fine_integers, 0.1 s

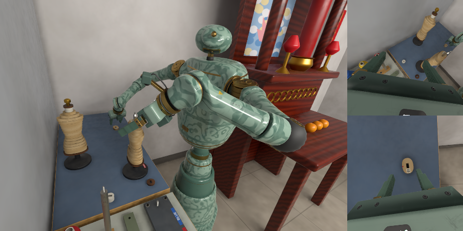R 416 -473 875, 4 -45 -89, -99 -11 1, 58. L 537 245 1237, 49 -60 -64, -77 -64 1, 99. Base. Camera 696 691 1485, -51 -76 -42, -85 52 8
41647,-47324,87483,20683,-18558,4897,5820,53733,24482,123679,23125,-10813,10789,9915,0,0,0

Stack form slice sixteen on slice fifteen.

41531,-47677,86973,20642,-18591,4890,5820,53720,24479,123683,23125,-10814,10790,9915,-1,2,0
